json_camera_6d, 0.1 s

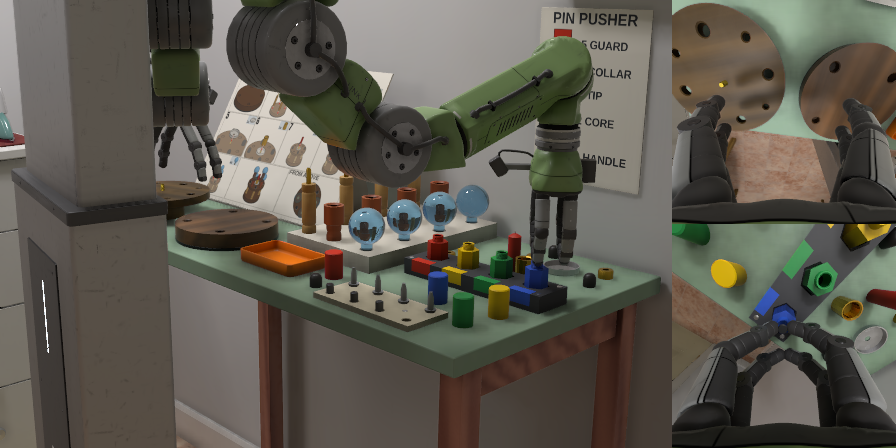R 301 41 1330, 0 97 25, 11 -25 96, 7, tips 18 -12 147, 18 11 146, -18 6 146, -18 -6 146. L -283 -103 1740, 0 97 25, 77 16 -62, 126, tips 18 74 147, 18 -74 147, -18 -74 147, -18 74 147. Base. Camera 448, 0 -97 -25
{"right": {"position": [0.301, 0.041, 1.330], "rotation": [-0.993, -0.031, 0.110, 0.115, -0.248, 0.962], "gripper": 0.007, "thumb": [0.018, -0.012, 0.147], "index": [0.018, 0.011, 0.146], "middle": [-0.018, 0.006, 0.146], "ring": [-0.018, -0.006, 0.146]}, "left": {"position": [-0.283, -0.103, 1.740], "rotation": [0.639, -0.193, 0.744, 0.769, 0.162, -0.618], "gripper": 0.126, "thumb": [0.018, 0.074, 0.147], "index": [0.018, -0.074, 0.147], "middle": [-0.018, -0.074, 0.147], "ring": [-0.018, 0.074, 0.147]}, "base": [0.000, 0.000, 0.000]}

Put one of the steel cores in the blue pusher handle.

{"right": {"position": [0.300, 0.041, 1.330], "rotation": [-0.994, -0.030, 0.108, 0.112, -0.248, 0.962], "gripper": 0.010, "thumb": [0.018, -0.013, 0.147], "index": [0.018, 0.013, 0.146], "middle": [-0.018, 0.007, 0.145], "ring": [-0.018, -0.007, 0.145]}, "left": {"position": [-0.283, -0.103, 1.740], "rotation": [0.639, -0.194, 0.744, 0.769, 0.163, -0.618], "gripper": 0.126, "thumb": [0.018, 0.074, 0.147], "index": [0.018, -0.074, 0.147], "middle": [-0.018, -0.074, 0.147], "ring": [-0.018, 0.074, 0.147]}, "base": [0.000, 0.000, 0.000]}
